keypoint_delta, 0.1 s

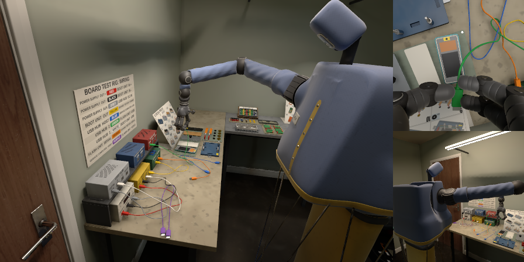R -69 555 1356, -1 100 0, -49 -1 -87, 5, tips 0 -17 159, 15 8 161, -15 14 160. Base. Camera 739, 2 38 92, 100 -5 0

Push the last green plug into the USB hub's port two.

R502454492501499496505500505t500514492i500488493m500489494 B500500500
